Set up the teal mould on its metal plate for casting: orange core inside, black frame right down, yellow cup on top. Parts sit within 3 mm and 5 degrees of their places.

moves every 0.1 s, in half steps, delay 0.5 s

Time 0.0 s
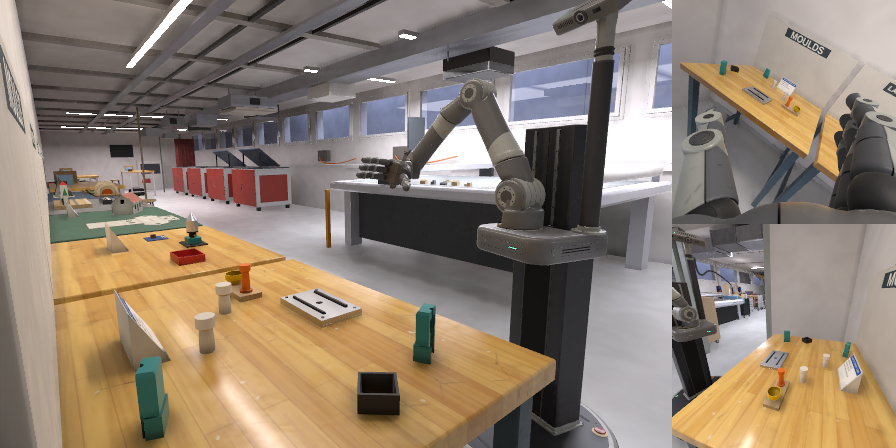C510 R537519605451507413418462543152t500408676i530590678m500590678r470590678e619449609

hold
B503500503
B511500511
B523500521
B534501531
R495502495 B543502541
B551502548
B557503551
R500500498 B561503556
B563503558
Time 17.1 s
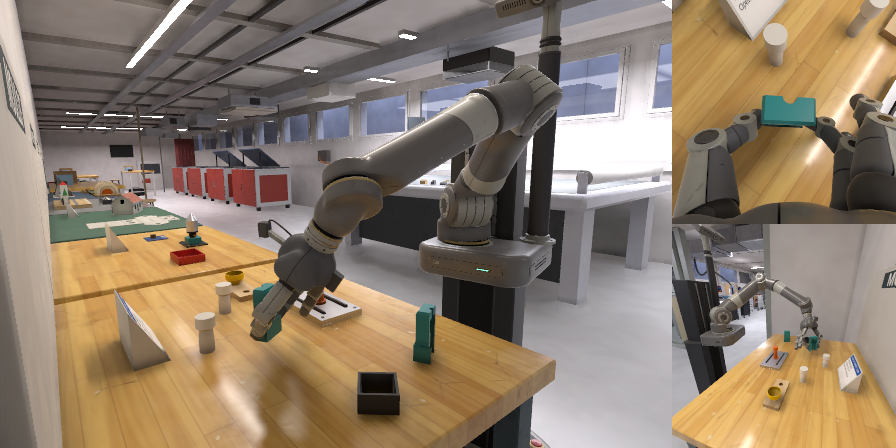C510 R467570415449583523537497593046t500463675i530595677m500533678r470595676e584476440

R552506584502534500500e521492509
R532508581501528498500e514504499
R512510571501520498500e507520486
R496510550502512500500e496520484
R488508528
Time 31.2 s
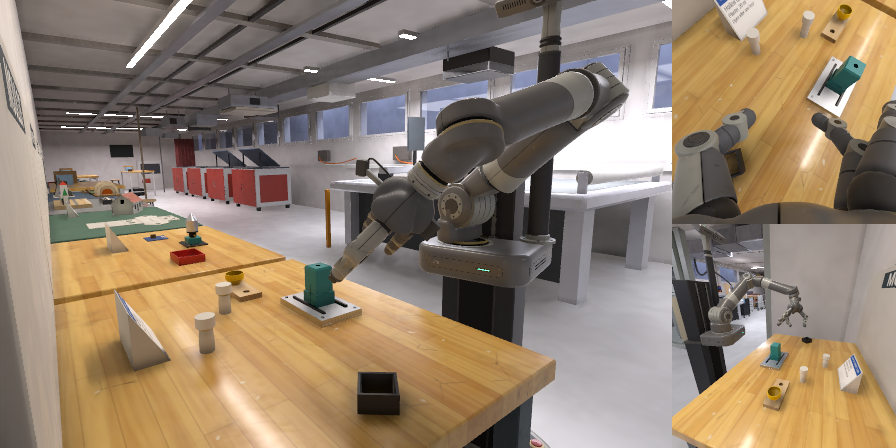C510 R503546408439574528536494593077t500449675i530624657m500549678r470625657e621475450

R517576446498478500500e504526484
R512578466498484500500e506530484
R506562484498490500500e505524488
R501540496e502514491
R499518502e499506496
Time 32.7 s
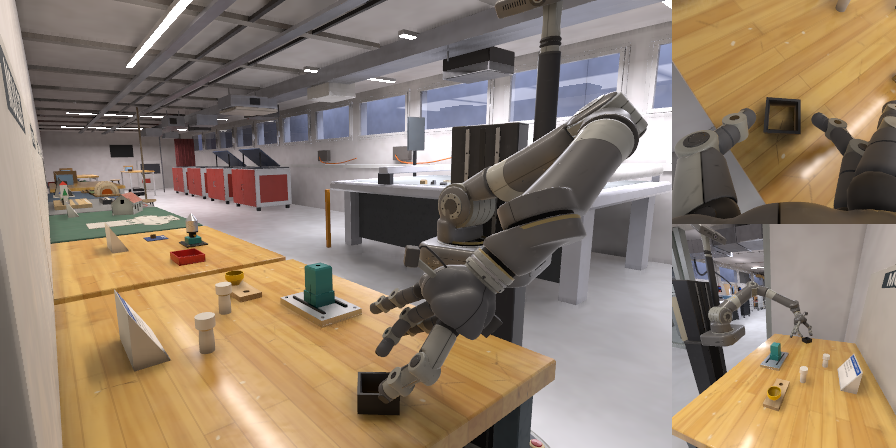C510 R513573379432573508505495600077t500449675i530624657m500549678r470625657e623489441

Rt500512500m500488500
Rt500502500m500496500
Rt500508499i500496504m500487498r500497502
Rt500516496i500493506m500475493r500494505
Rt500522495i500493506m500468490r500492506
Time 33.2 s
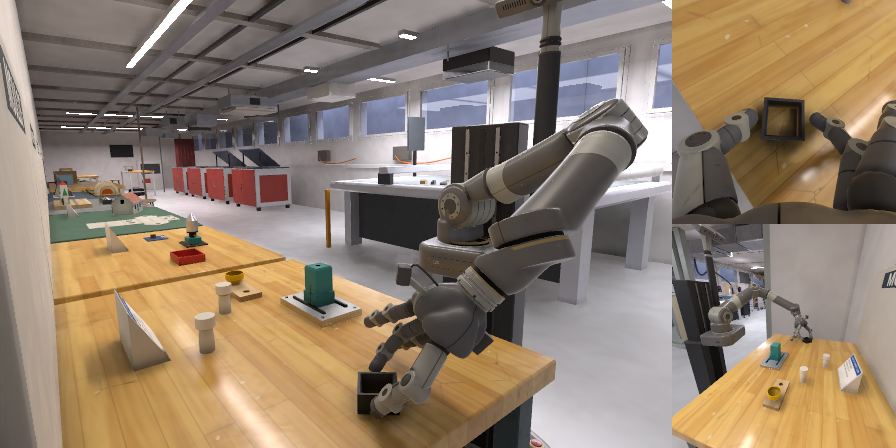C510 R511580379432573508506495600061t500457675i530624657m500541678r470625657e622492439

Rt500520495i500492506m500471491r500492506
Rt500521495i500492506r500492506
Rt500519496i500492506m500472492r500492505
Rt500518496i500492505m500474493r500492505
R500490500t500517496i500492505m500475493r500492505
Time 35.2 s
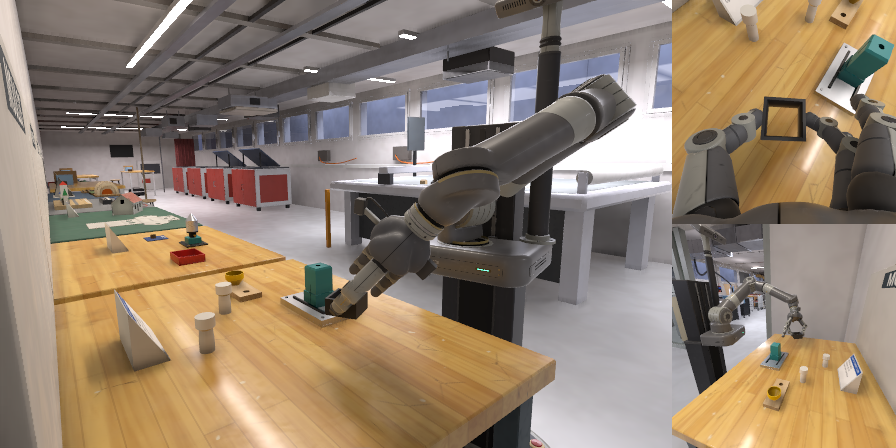C510 R498559419441573533544495589052t500461676i530595676m500536678r470595676e620479446

R470476594502526500500
R470478594502526500500
R472486585500524502500
R477498574500522502500e465498490
R486510543502514500500
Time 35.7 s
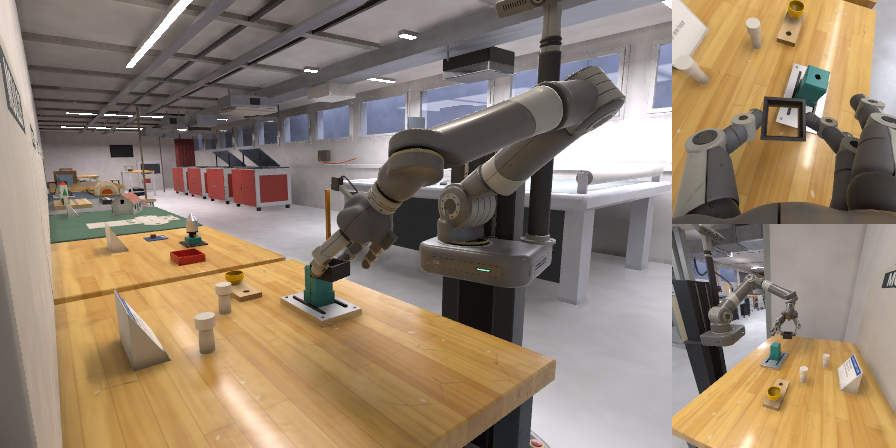C510 R490551446452573548566495575052t500461676i530595676m500536678r470595676e613475446

R495520514
R500516500
hold
hold
R502510500498500500500
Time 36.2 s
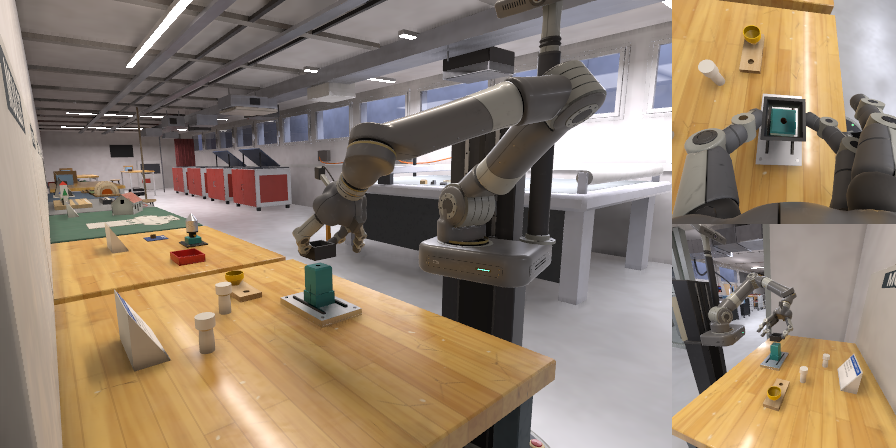C510 R484549466462573557580495560052t500461676i530595676m500536678r470595676e605474444

R502520501497500503500
R502524501
R500526500
R500536500
R500546500
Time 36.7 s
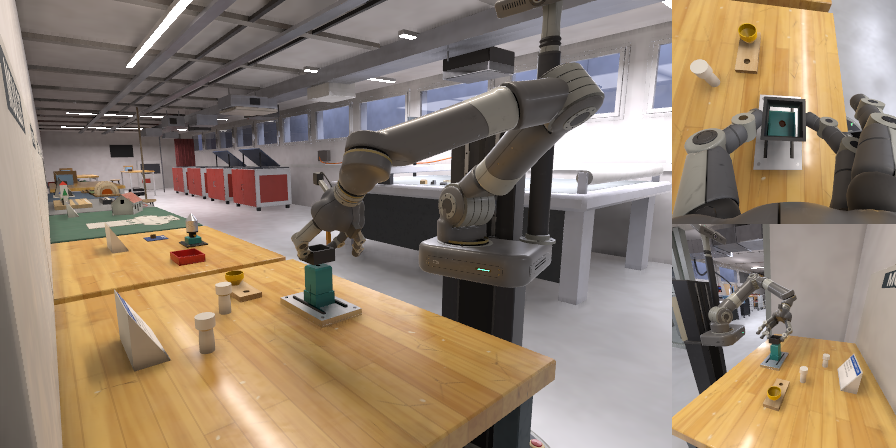C510 R484551467463573557580495559052t500461676i530595676m500536678r470595676e604475443

R500548500
R500546500
R500534500
R500520500
R500508500
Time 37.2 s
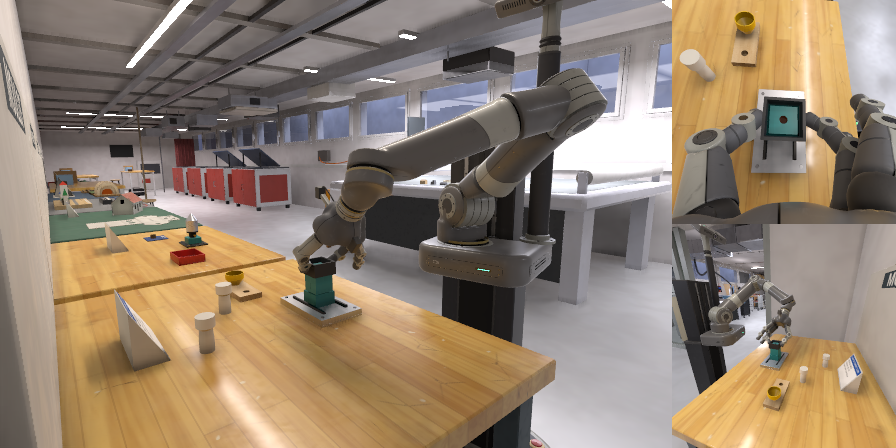C510 R484562467462573556581496559052t500461676i530595676m500536678r470595676e603479440

hold
hold
Rt500508499m500488498
R500502500t500499500m500499500
Rt500498500m500501500
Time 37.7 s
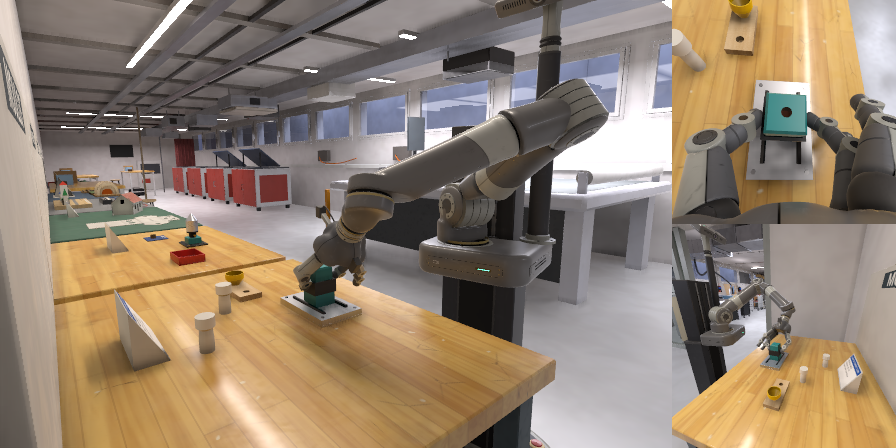C510 R484569467462573557580496559052t500461676i530595676m500536678r470595676e602483437

Rt500497500m500502500
Rt500497500m500503500
Rt500492500i500509496m500508500r500509496
R500498500i500516492m500508500r500517491
R502488500i500521488m500506500r500519489
R503476497i500519488r500515490e503482514
R504458493500498500500t500499500i500514489r500512491
R499442494i500509493r500511491
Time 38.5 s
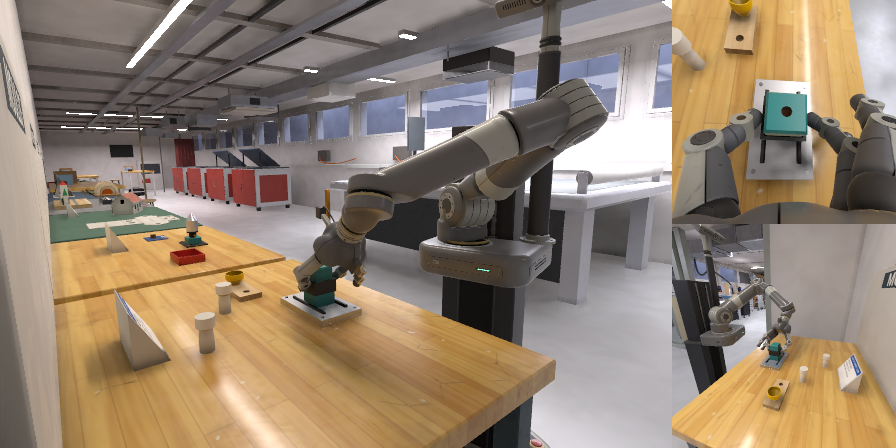C510 R484570467462573556580496559058t500458676i530595676m500540678r470595676e602483437

R478436510500494500500i500504496
R454444530500490500500t500501500m500499500
R433464546500488500500i500504496
R422484552498488500500i500503497r500501499
R420500553498486500500i500503497r500501499e431472513
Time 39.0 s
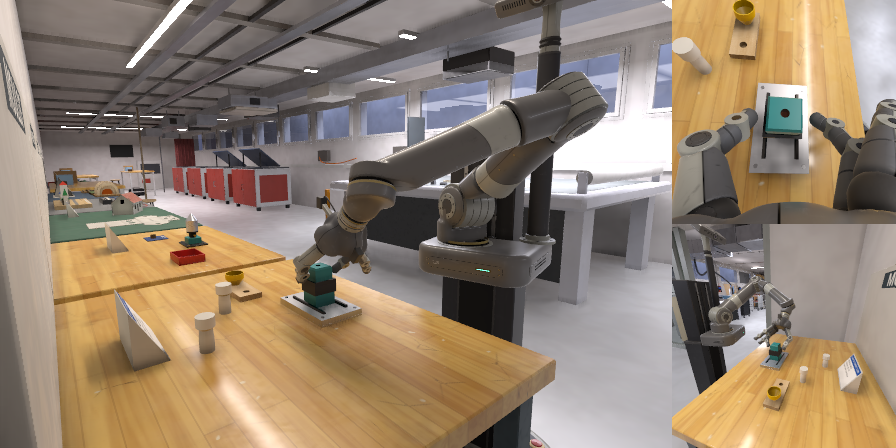C510 R485561466461573556580496560071t500452676i530620661m500546678r470620661e604478441

R420510553500486500500e428474516
R420516553499486502500
R420520553499486502500i500503497
R422526552499486502500
R422532550499486502500i500503497
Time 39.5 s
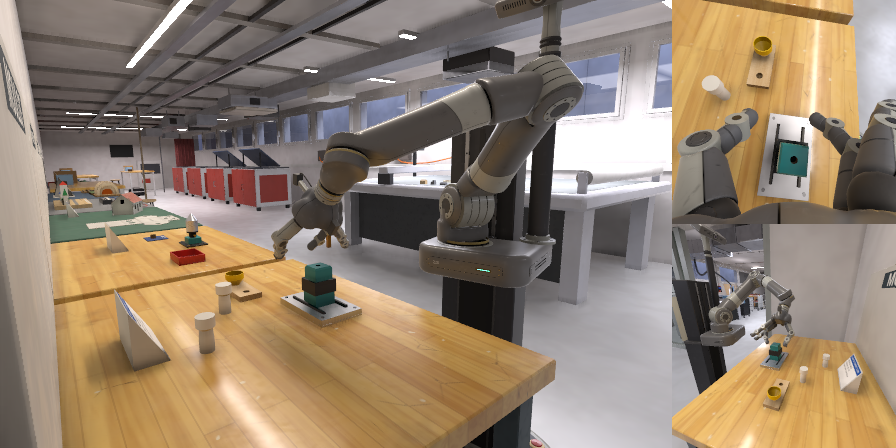C510 R466552477456574550572496569070t500452676i530620661m500546678r470624657e591470445

R426538549498486500500i500503497
R430540548498486500500
R435540543499486502500
R445538536498488500500
R461528524498492500500i500506495
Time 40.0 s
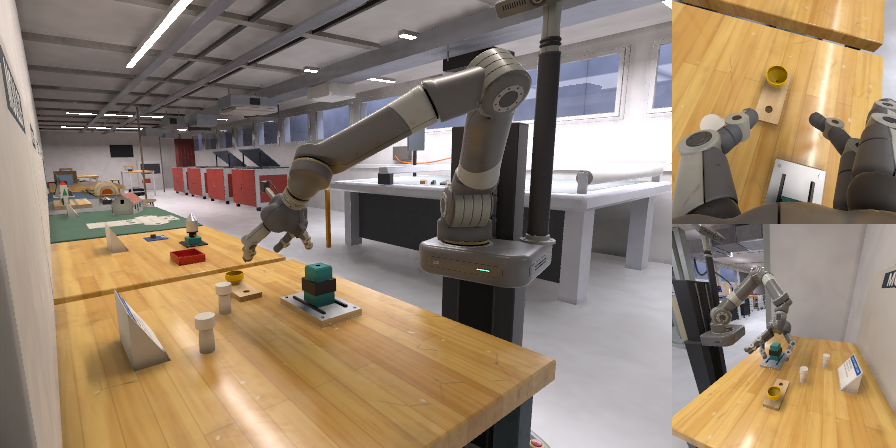C510 R446558490450574545564497577070t500452676i530618663m500546678r470625657e573467448

R477518514499494502500
R491508504
Ri500505496
R500502500i500505496
Ri500505496
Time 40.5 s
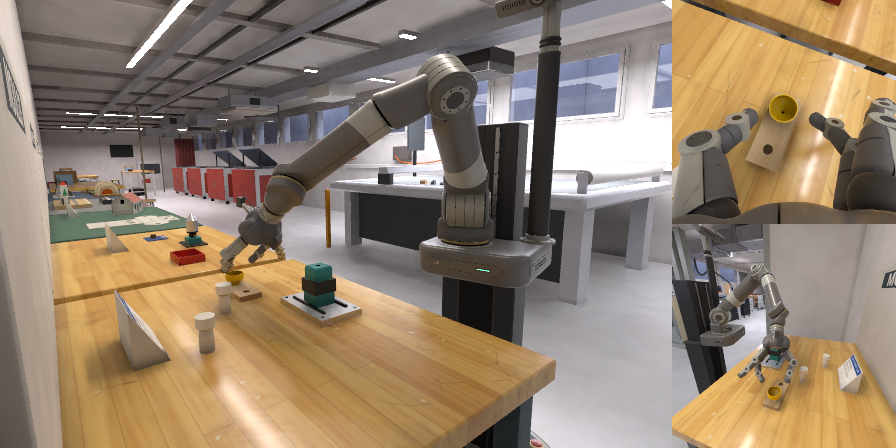C510 R428568502446575538555497583070t500452676i530615665m500546678r470625657e551467455

Ri500504496
Ri500503497
R500502500
R497508503
R495516505
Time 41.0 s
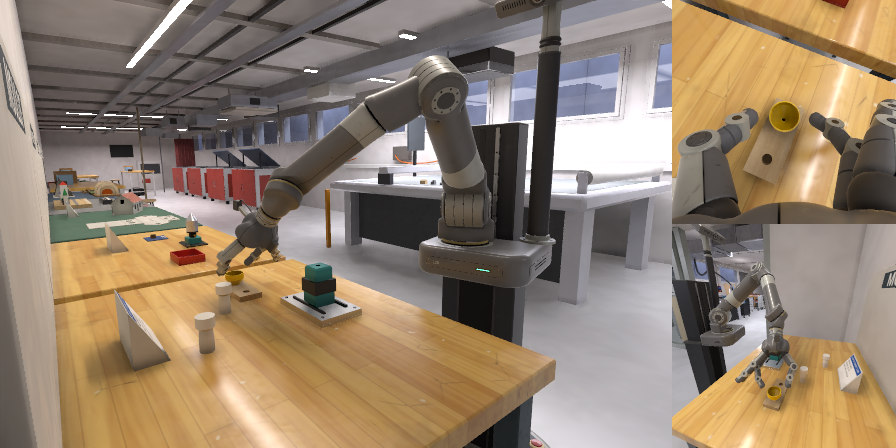C510 R426570503444574537554498584070t500452676i530621660m500546678r470625657e547467457

R494526508
R494526508t500508500m500492500
R497520503t500512500m500488500
R500512500t500512500m500488500
Rt500503500m500496500r500499501
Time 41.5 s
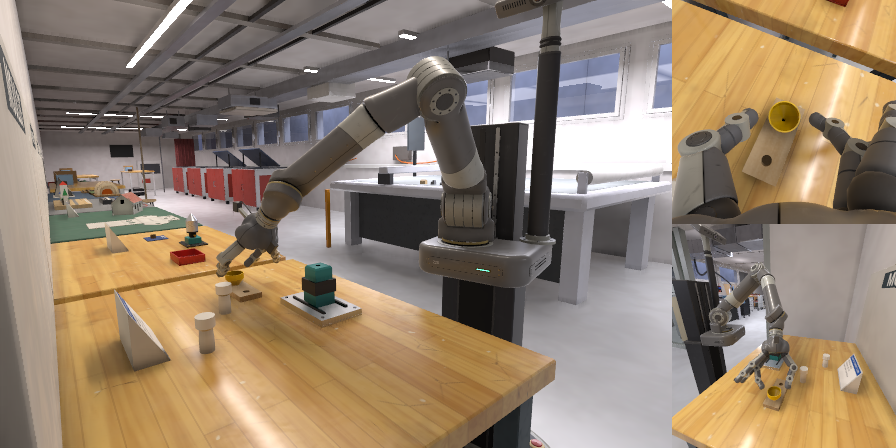C510 R426572504444574537554498584070t500452676i530624657m500546678r470625657e545468457

Rt500510498i500495504m500486497r500495504
Rt500502499i500500501m500497499r500500501
Rt500509498i500496503m500487497r500496503
Rt500510498i500492506m500486496r500492506
Ri500492506r500492506
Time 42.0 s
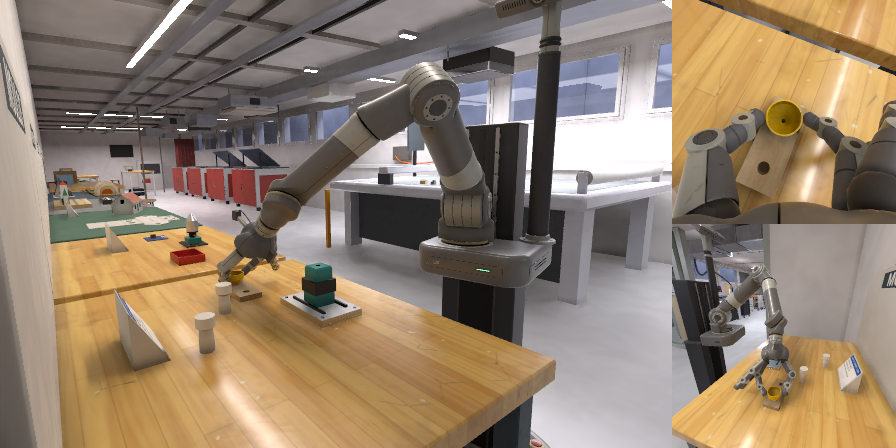C510 R425576505444574537554498584049t500462676i530624657m500535678r470625657e543470457

R500492500i500492506m500486497r500492506
R500480500i500492505m500487497r500492505
R513468493t500508498i500492505m500488497r500492505e523478509
R535460477t500507499i500492505m500489498r500492505e548470502
R561456462i500492504m500490498r500492505e573474488
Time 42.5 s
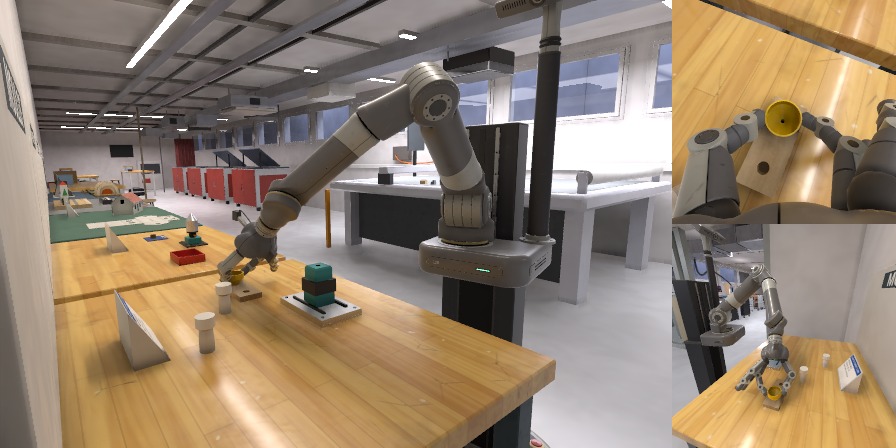C510 R425576505444574537554498584044t500465675i530618662m500532677r470618662e543470457

R575458452t500506499i500493504r500492504e592480479
R580460449i500493504m500490498r500492504
R582462449t500505499m500491498r500493504
R582462449i500495503m500492498
R582462449500502498500i500496502
